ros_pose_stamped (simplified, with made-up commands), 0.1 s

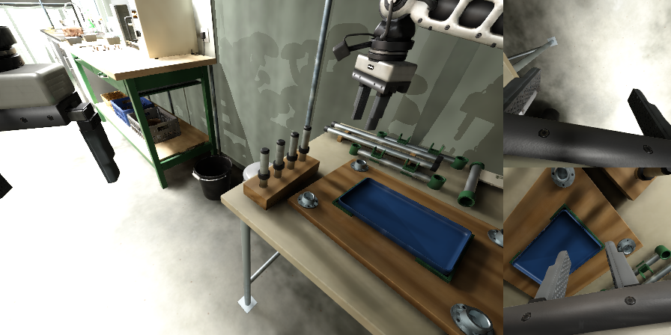R 491 -363 233, 0 0 -100, 99 -10 0, 44. L 369 165 264, 0 0 -100, 0 100 0, 110. Base. Camera 125 -20 426, 78 -18 -60, -23 -97 0
right_pose: {position: {x: 0.4910, y: -0.3630, z: 0.2334}, orientation: {x: -0.742, y: -0.671, z: -0.003, w: 0.000}}
right_gripper: {position: 0.0443}
left_pose: {position: {x: 0.3687, y: 0.1645, z: 0.2638}, orientation: {x: -0.001, y: 1.000, z: 0.000, w: 0.000}}
left_gripper: {position: 0.1100}
base: {forward: 0.0000, left: 0.0000, turn_left: 0.000}

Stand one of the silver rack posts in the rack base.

right_pose: {position: {x: 0.4906, y: -0.3629, z: 0.2335}, orientation: {x: -0.742, y: -0.671, z: -0.003, w: 0.000}}
left_pose: {position: {x: 0.3685, y: 0.1646, z: 0.2639}, orientation: {x: -0.001, y: 1.000, z: 0.000, w: 0.000}}
base: {forward: 0.0508, left: 0.0014, turn_left: 0.053}
